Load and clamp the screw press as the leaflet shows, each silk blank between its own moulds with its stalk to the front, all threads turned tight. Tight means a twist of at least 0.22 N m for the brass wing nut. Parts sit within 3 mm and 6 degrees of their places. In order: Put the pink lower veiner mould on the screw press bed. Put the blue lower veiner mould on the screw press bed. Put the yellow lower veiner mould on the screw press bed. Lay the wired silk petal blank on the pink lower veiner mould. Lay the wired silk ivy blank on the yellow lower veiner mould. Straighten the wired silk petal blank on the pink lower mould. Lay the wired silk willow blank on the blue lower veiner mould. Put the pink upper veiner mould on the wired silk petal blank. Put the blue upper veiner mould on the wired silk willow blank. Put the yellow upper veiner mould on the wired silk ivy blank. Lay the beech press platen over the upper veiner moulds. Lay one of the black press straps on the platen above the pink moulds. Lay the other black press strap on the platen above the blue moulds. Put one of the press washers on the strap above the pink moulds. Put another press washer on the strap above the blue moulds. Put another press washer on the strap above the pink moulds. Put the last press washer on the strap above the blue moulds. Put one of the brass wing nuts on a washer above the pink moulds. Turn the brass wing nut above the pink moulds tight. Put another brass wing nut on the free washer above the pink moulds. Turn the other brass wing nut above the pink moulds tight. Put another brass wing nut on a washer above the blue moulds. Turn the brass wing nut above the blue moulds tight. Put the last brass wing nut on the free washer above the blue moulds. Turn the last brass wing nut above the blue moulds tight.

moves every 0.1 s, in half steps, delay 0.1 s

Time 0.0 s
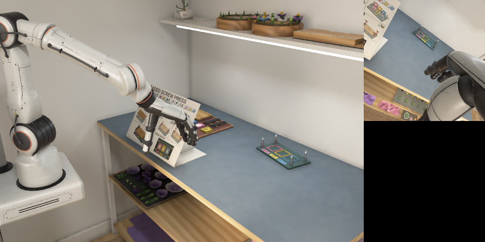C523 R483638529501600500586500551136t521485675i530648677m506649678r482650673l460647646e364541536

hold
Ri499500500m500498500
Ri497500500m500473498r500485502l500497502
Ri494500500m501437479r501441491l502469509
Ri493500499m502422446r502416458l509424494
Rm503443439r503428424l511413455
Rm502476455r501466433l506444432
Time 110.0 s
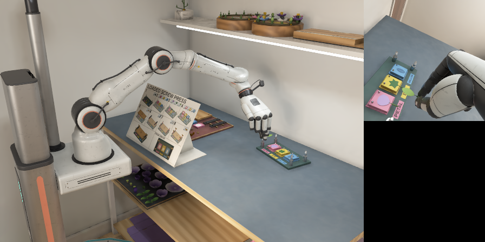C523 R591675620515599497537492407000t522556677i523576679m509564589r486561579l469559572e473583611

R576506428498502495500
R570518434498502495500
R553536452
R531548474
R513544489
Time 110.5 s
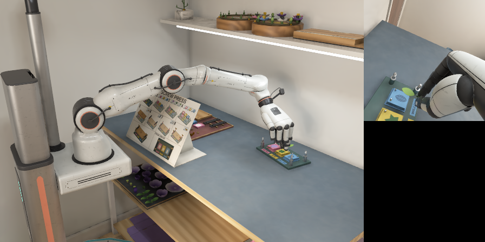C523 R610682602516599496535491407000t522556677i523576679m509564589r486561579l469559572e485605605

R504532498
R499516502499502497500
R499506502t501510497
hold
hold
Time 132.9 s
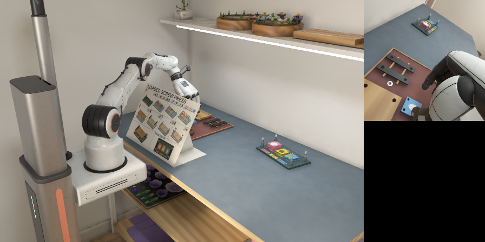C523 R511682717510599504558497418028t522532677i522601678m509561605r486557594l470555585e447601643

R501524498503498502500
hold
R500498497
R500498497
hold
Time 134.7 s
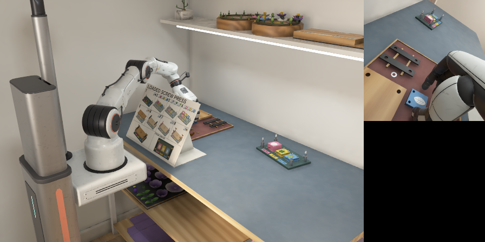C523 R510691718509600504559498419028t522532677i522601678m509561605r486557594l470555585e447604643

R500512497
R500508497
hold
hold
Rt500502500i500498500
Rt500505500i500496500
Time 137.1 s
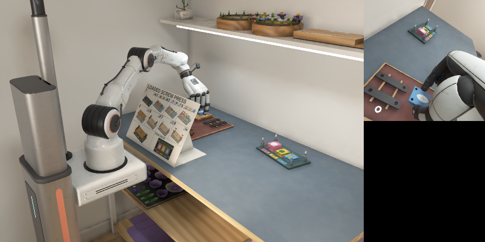C523 R528674700509599505557499418020t522537676i521596678m509561591r486559581l469558574e455584631

R574496423498504499500
R575496421498504499500
R572496422498504499500
R574496423500504500500
R572498424500504500500
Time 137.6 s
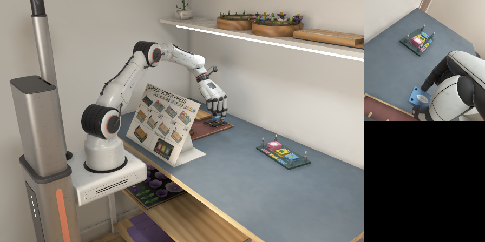C523 R546673681509600504554499416021t521537677i521595678m509563589r486560580l469559572e461579623

R572498424500504497500
R574498423500504497500
R574496423498504499500
R574496423498506499500
R572498424
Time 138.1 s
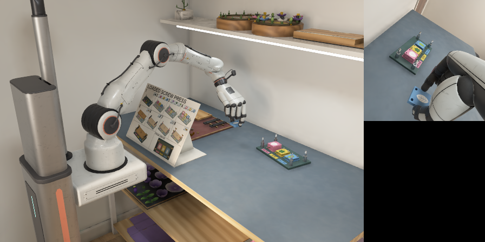C523 R569673658509600504551499414021t521537677i521595678m509563589r486560580l469559572e472578613

R571498426500504497500
R574496423500504497500
R574496423501504498500
R570498425501504498500
R571498426498504499500
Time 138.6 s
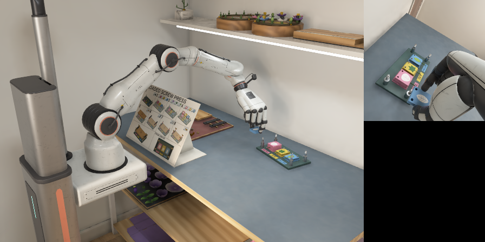C523 R587673640509600504548499412021t521537677i521595678m509563589r486560580l469559572e480581606

R572496424
R572498424500502497500
R572498424500504497500
R570504427
R563514433500502497500
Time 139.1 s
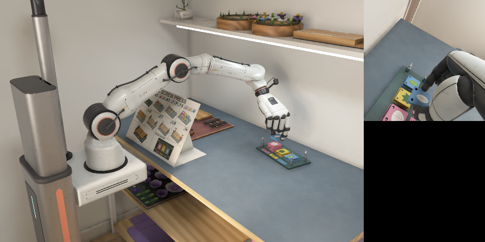C523 R607673619509600503545499411021t521537677i521595678m509563589r486560580l469559572e491591599

R549528449
R531540469
R514538485500502497500
R504528495
R499514502
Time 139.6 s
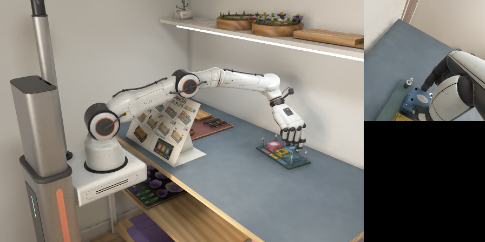C523 R620682606509600503544498410021t521537677i521595678m509563589r486560580l469559572e499605595

hold
hold
R497498500501500498500
hold
hold
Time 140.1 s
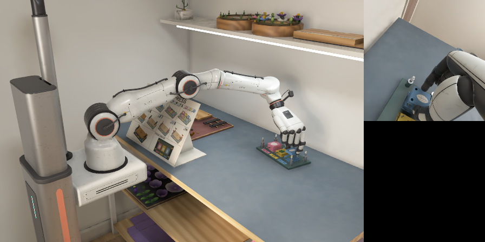C523 R620684607510599503544498410021t521537677i521595678m509563589r486560580l469559572e499604595

hold
hold
R496496502
hold
Rt499508498m500501500r500501499
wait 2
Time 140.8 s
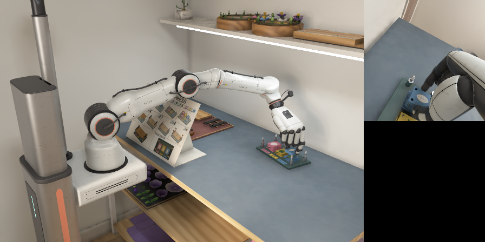C523 R619684607510599503544498410021t521537677i521595678m509563589r486561579l469559572e499604595

R496506499497500500500
R494512498
R496512499
R498508499
R498508499500502500500
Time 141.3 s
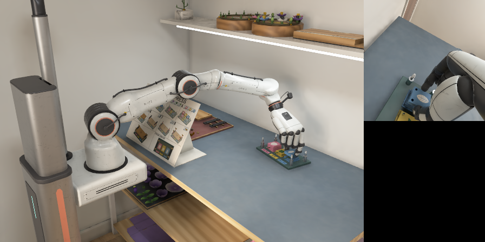C523 R619686607510600502544497410022t520537676i521595678m509564589r486561579l469559572e499605596

R497508498
R497508498
R498506499
hold
R497500500t501508499
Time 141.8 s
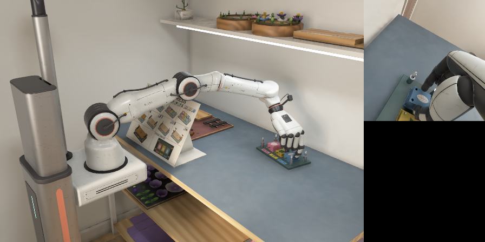C523 R619689607509600501543497410022t520537676i521595678m509564589r486561579l469559572e500607596

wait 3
R498500499t501506499i501494499
Rt500502500i500498500
Rt500499500i500501500
Rt500499500i500501500
Rt500498500i500502500
Rt500498500i500502500
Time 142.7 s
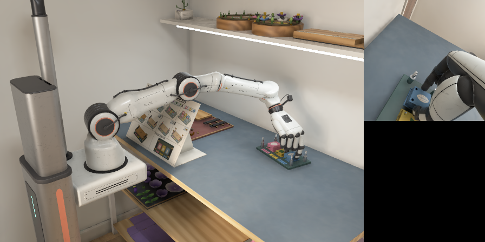C523 R619689607509600501543497410024t520536677i521597678m509564589r486561579l469559572e500607596

Rt500497500i500503500
Rt500496500i500502500
hold
hold
R497494500
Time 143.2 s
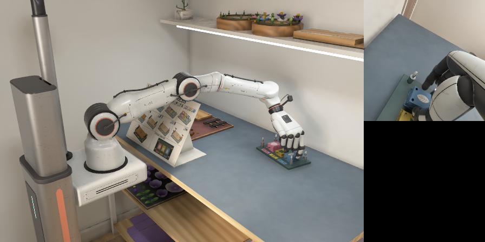C523 R619689607509600501543497410028t520533677i521600678m509564589r486561579l469559572e500607596

R497480500500498500500
R496462502m500500501r501500501l500500501
R485440514499492502500t501500500m500499507r501499502l499499502
R470430530499486502500t501501500m500497510r501497509l500497508
R449444551500482503500m500498511r499498506l501498505
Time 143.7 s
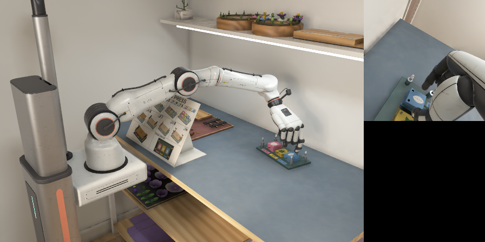C523 R617679609509600501547497412029t520532677i521600678m509563593r487560581l468559573e498601596

R432472569499480504500t501501500m499500508r499496507l502498508
R426490577498478506500r499497505l501499506
R425494579498476506500m500500503
R426498577499476504500m500500503r500500503
R425498579499474504500r500501502l501500501
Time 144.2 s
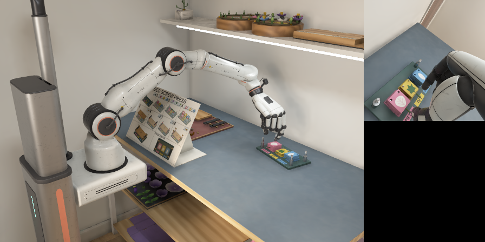C523 R599674629505600502565498424028t521532677i521601678m509561604r486555591l469556584e485582600

R425498576498472506500r500501502
R425498579500472507500r500501502
R425498579500470507500
R425498579498468506500
R425498579498470506500
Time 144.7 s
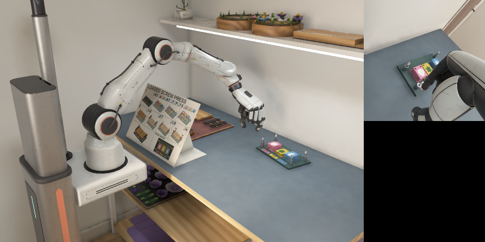C523 R576674653500600500585500447028t521532677i521601678m509562605r486557594l470556584e471571606

R425498579497470508500
R425498579498468506500
R426498577496468505500
R426498577496466505500
R428498578496468505500
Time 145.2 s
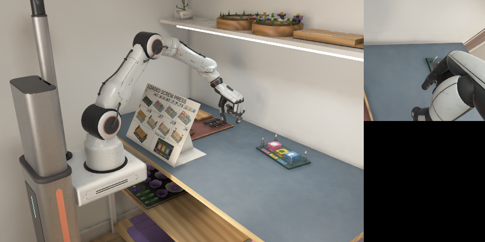C523 R557674673497600495596502472028t521532677i521601678m509562605r486557594l470556584e463568610

R425498579496468505500
R424498580496468505500
R425498579496468505500
R428498576496468505500
R426498577498468503500
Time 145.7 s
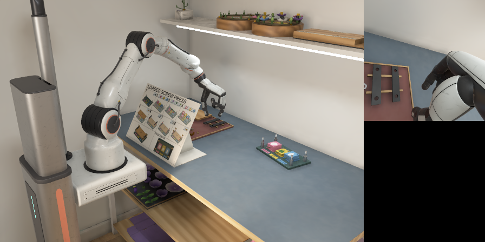C523 R537674695496599488600504502028t521532677i521601678m509562605r486557594l470556584e455568616

R425498579498470503500
R424500578496470502500
R425500579496470502500
R424498578499472502500
R425498576499474502500
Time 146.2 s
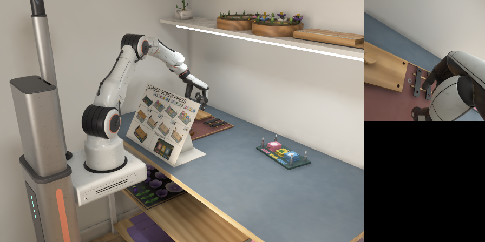C523 R514674720499598482594507533028t521532677i521601678m509562605r486557594l470556584e447573626

R426498577497476500500
R428500576497476500500
R426510574499478502500
R434522568499480502500
R451542548499484502500
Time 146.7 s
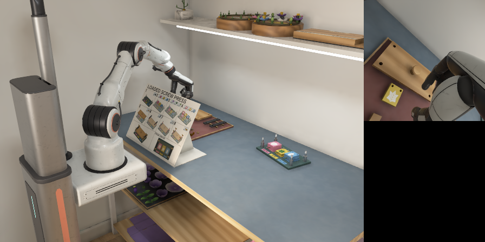C523 R494677741503597478584509553028t521532677i521601678m509562605r486557594l470556584e440585637

R472552527500488500500
R489546512503492500500
R496532502503494500500
R501516496502498501500
R502504497
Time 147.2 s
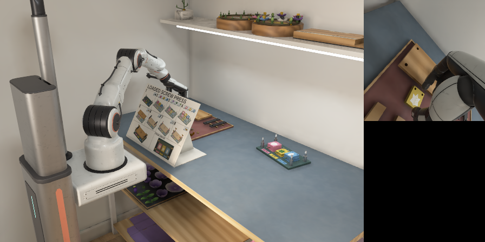C523 R490687745506597477580509559028t521532677i521601678m509562605r486557594l470556584e439590640

hold
hold
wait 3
R502498494
hold
hold
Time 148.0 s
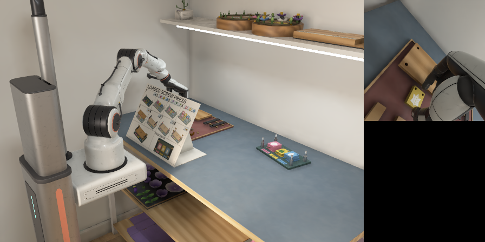C523 R491688745505597478580509559028t521532677i521601678m509562605r486557594l470556584e439590640

hold
R500504497
R498510496503498500500
R499512494
R499506494501500498500
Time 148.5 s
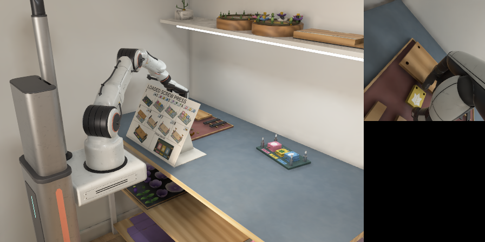C523 R491690745505598479580509560028t521532677i521601678m509562605r486557594l470556584e439590640

R495504494
R488502489
R487498488
R487498488
R492498491i500498500
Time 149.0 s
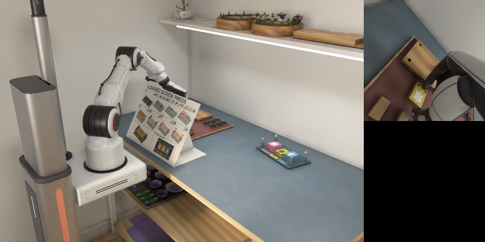C523 R488690743506598479580508560028t521532677i521601678m509562605r486557594l470556584e438587638

R495498494
Ri500498499
Ri500497499
hold
hold
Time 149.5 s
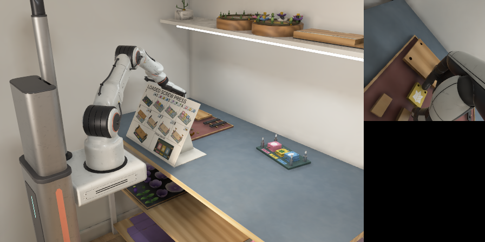C523 R488691742506598479580508560027t521532677i521600678m509562605r486557594l470556584e438586638

R505496496501502498500t500497500i500502500
R512496494502504497500t500496500i500504500
R513498492505506494500
R512502494506506492500
R505506494506508492500
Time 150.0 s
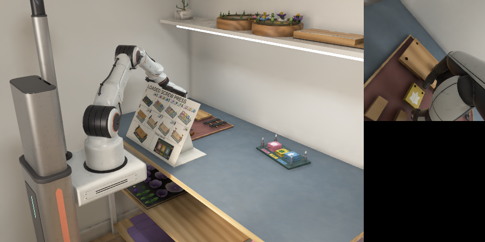C523 R490691742508598481582504557033t521529677i522603678m509562606r486557594l470556584e438586638

R501508496506508492500
R500512497
R498510499
R500506497
Rt501500500
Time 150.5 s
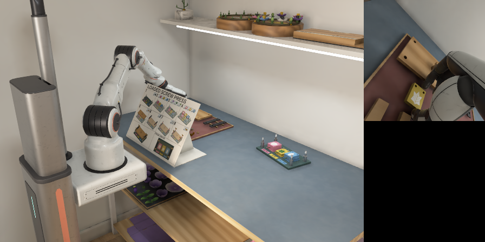C523 R491693741512598483584499554032t520529677i522603678m509562606r486557594l470556584e437586638

Ri499502501
hold
Rt501504500i499499500
R500500497t501505500i500494500
R500498497i500493500
Rt501506500i500494500
Rt501501500i500498500
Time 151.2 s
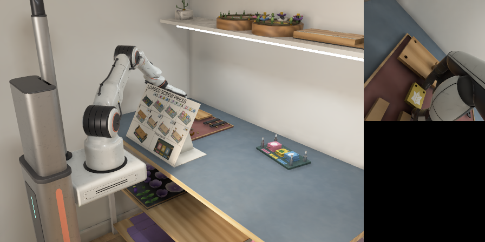C523 R491693741511598483584499554028t521531677i521600679m509562605r486557594l470556584e437586638

Rt501506499i501493499m500500499r500501499l500500499
Rt501511498i501488498m500500495r500500496l500500496
Rt502515497i502485496l501500496
R500496497m500500495r500500496l501501496
R500482497t502516497i502485497m500500495r500500496l501501496
R504462495t501516497r500500496
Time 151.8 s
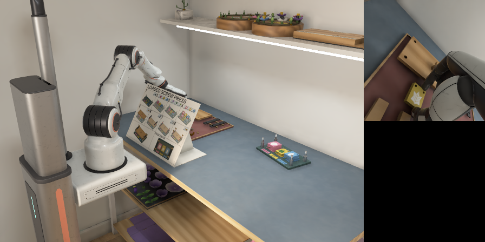C523 R491693741511598483584499554026t521532677i522597678m509562600r486557589l470556580e437586638

R515440484501502498500m500500496r500501496l500501497
R531434466m500500496r500501496l500501497
R550448447t500508499i500492498m500500496r500501496l500501497
R566470432499502502500t500504500i500495499m500500496r499501496l500501497
R559488439t499494503i498505503m500500512r499499511l500498510
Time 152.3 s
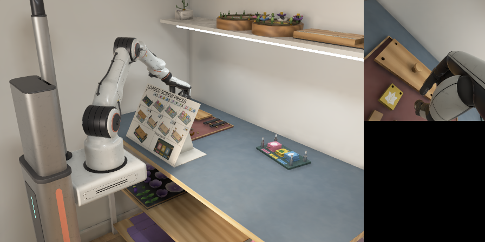C523 R499680733512598484585498553002t522548674i523582675m509562593r486558583l470558575e438576631

R529494469t499496502i498505503
Rt499499502i499503502r500500510
Rt500504500i500496500
Rt500505500
Rt500505500i500496500
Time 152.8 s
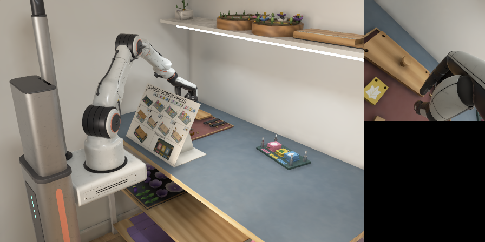C523 R505679727511598483585499552003t521548676i522583678m509562605r486557594l469556585e441572627

Ri500496500
R500498497t500503500i500496500
Rt500504500i501495500
Rt500504500i501495500
Rt500504500i501495500
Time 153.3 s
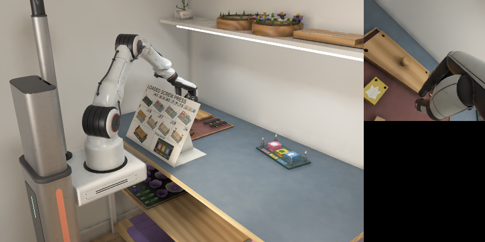C523 R505679727512598483585499552000t521553676i523578678m509562605r486557594l469556585e441572627

R498496499t500497500i499505500
R490496507t500491500i498512500
R477498520t500491500
R463502535500498500500i499507500
R452506547500496500500
